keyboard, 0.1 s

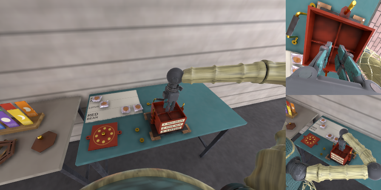R 166 526 478, 0 100 -1, 23 -1 -97, 21. Base. Head -10 41. Camera 694, 0 66 75, 100 0 0

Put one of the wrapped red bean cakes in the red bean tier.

> a16 r9 w9 q1 z18
